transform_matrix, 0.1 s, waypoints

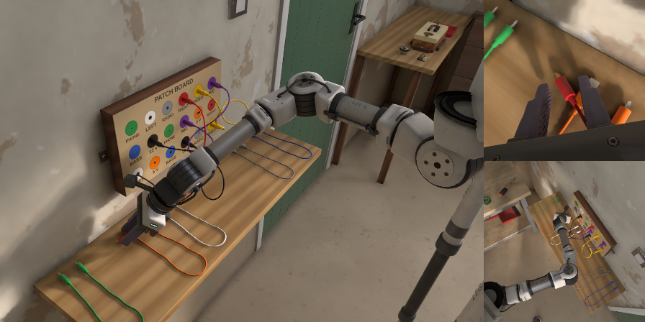R 883 205 864, 56 35 -75, 54 -84 1, 32. Base. Camera 417 737 1608, 26 -75 -61, -93 -36 5
matrix: 0.632 0.536 0.560 0.883 0.408 -0.844 0.347 0.205 0.659 0.009 -0.752 0.864; gripper: 0.032
base: 0.000 0.000 0.000

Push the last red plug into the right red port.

matrix: 0.636 0.534 0.558 0.884 0.406 -0.846 0.346 0.205 0.656 0.006 -0.754 0.859; gripper: 0.000
base: 0.000 -0.001 0.000
